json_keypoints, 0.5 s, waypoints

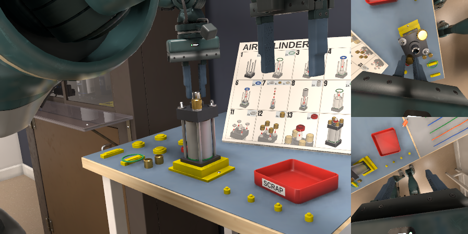R 364 -249 250, 1 -1 -100, -24 -97 0, 82. L 472 53 175, 0 0 -100, -83 56 0, 20. Base. Camera -113 -530 310, 65 73 -22, 73 -68 -8
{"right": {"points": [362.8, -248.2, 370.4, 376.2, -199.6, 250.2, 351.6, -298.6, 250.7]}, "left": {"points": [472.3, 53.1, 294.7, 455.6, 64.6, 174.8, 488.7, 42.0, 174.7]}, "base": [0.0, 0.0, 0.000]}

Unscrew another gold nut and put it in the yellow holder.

{"right": {"points": [362.8, -248.0, 370.2, 376.1, -199.4, 249.9, 351.6, -298.4, 250.4]}, "left": {"points": [472.5, 53.3, 296.2, 445.1, 49.9, 176.2, 499.7, 56.8, 176.2]}, "base": [-0.2, -0.1, 0.000]}
